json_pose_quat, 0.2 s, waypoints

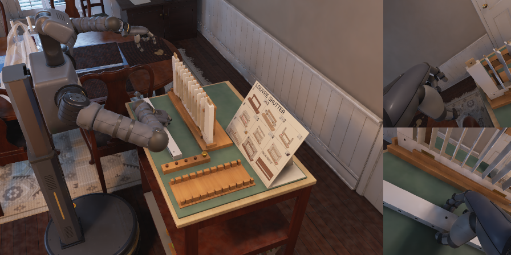R 459 -11 30, 0 26 -97, 100 1 0, 52, tips 15 13 124, 24 81 125, 6 81 125, -10 40 66, -21 39 60. L 518 285 326, 35 2 -94, -94 -5 -35, 43, tips 15 -7 124, 15 -86 125, 6 -43 74, -10 -40 66, -22 -39 59. Base. Camera 47 -1435 1191, 30 72 -63, 92 -39 -1
{"right": {"position": [0.459, -0.011, 0.030], "rotation": [0.092, -0.699, -0.703, -0.092], "gripper": 0.052, "thumb": [0.015, 0.013, 0.124], "index": [0.024, 0.081, 0.125], "middle": [0.006, 0.081, 0.125], "ring": [-0.010, 0.040, 0.066], "little": [-0.021, 0.039, 0.060]}, "left": {"position": [0.518, 0.285, 0.326], "rotation": [0.128, -0.715, 0.677, -0.122], "gripper": 0.043, "thumb": [0.015, -0.007, 0.124], "index": [0.015, -0.086, 0.125], "middle": [0.006, -0.043, 0.074], "ring": [-0.010, -0.040, 0.066], "little": [-0.022, -0.039, 0.059]}, "base": [0.000, 0.000, 0.000]}

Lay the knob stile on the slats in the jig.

{"right": {"gripper": 0.051, "thumb": [0.015, 0.016, 0.124], "index": [0.024, 0.078, 0.125], "middle": [0.006, 0.078, 0.125], "ring": [-0.010, 0.041, 0.066], "little": [-0.021, 0.040, 0.059]}, "left": {"position": [0.518, 0.284, 0.326]}}
